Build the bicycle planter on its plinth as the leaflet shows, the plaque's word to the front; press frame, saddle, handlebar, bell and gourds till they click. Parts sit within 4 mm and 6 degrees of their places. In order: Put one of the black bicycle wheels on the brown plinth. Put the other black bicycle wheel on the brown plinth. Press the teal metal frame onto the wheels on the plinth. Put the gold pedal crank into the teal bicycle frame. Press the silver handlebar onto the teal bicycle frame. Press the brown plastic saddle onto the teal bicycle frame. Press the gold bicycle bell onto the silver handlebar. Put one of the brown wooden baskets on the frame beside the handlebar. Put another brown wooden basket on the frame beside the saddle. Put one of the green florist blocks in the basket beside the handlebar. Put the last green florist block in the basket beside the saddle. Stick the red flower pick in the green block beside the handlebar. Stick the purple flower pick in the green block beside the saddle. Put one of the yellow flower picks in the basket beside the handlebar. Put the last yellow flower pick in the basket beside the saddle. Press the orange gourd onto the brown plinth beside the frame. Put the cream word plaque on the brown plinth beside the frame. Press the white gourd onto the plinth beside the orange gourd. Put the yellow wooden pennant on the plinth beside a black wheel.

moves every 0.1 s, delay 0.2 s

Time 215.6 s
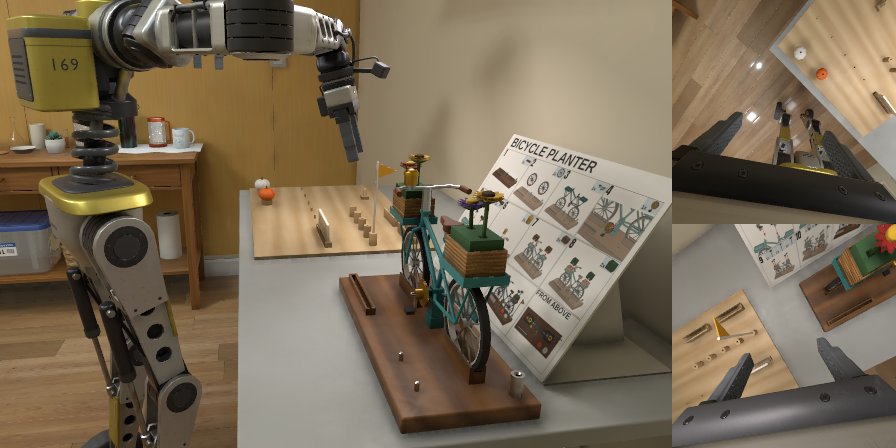C517 R510543503525597496488499401089e476487434 L417505618500600500564500423110e351463645

R475515549500489500500e525526541
R476514548501489500500
R475514548501489500500
R474514548500490500500
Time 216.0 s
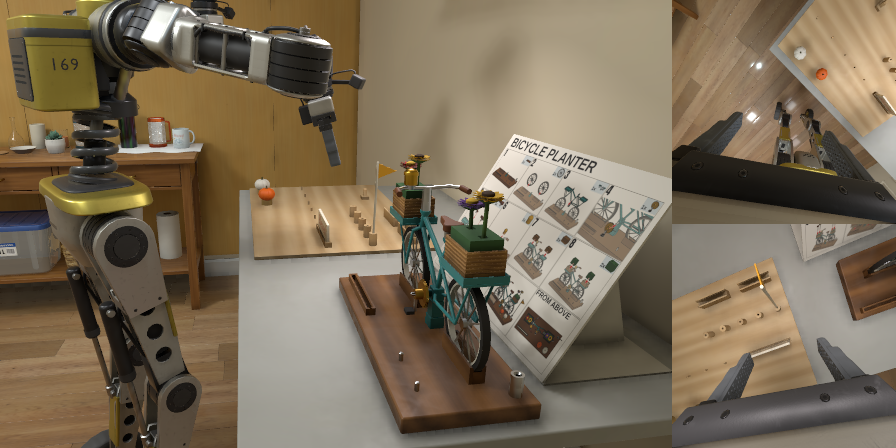C517 R500549524525597500504499400089e487500450 L417505618500600500564500423110e351463645

R473514548500490500500
R472514547501489500500
R472514546501489500500
R472514546501489500500
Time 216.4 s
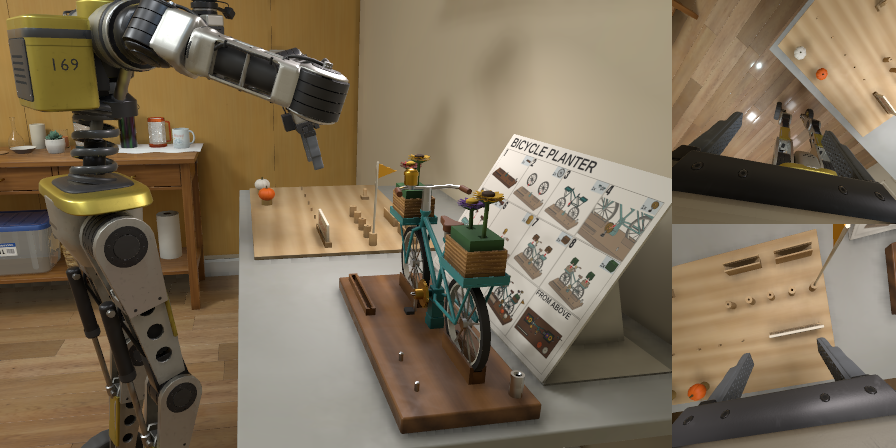C517 R489555545525597504520499402089e494511471 L417505618500600500564500423110e351463645

R471513546500489500500e495512549
R470513546500489500500e492510548
R470513546501489500500e489509546
R470514545501489501500
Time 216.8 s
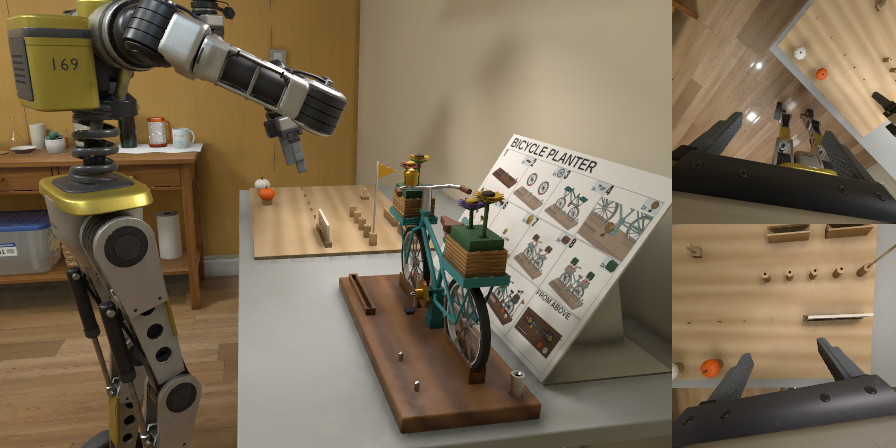C517 R477561565524597508535499406089e493519492 L417505618500600500564500423110e351463645

R470514545501489500500
R469514545501489500500
R469513545501489500500
R470513543500490500500
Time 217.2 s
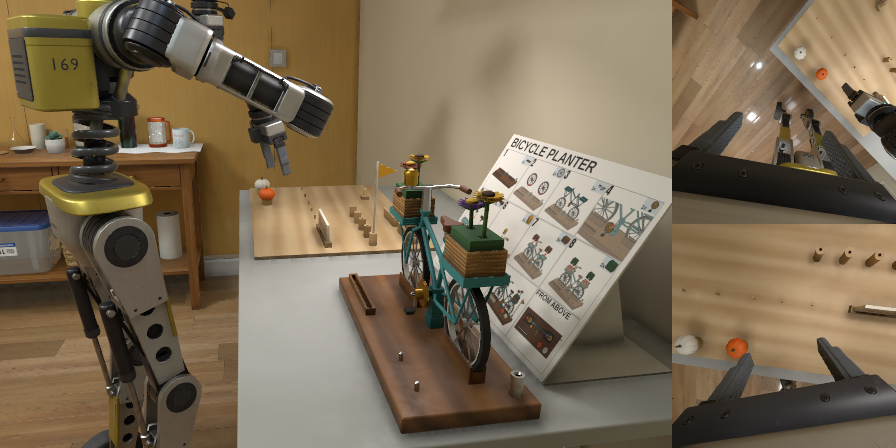C517 R465567584522597512550500413089e487522512 L417505618500600500564500423110e351463645

R473511538501491500500e478499533
R480509529501493500500e484497524
R491504515501496501500e492499511
hold
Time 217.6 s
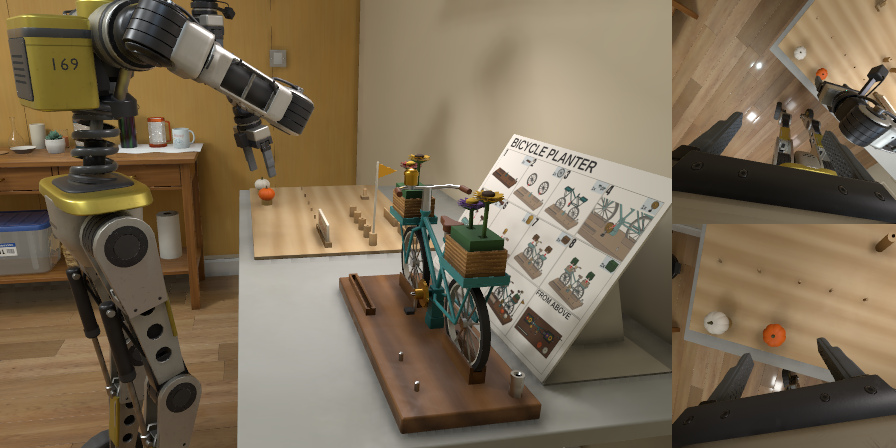C517 R453572602521597516561500421089e477524529 L417505618500600500564500423110e351463645

hold
R500500499500500500500
R501505501500500500480
R504518503500500499500
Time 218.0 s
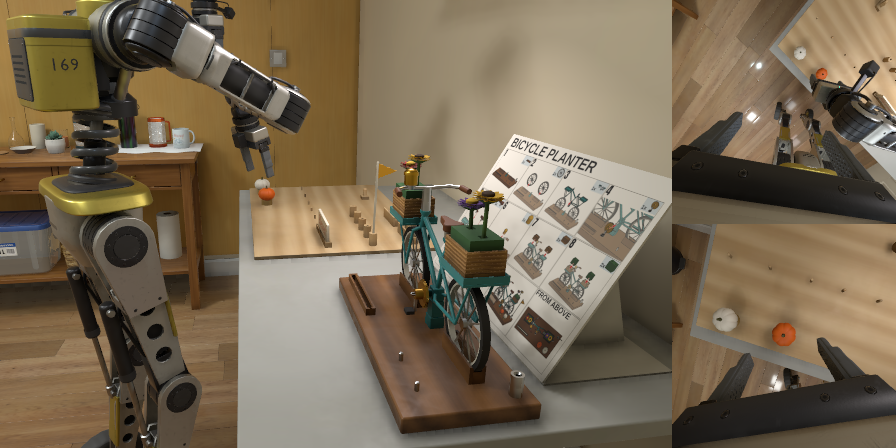C517 R452573604519597517563501422089e475523531 L417505618500600500564500423110e351463645

R508530505
R509535506
R508532506
R505525505
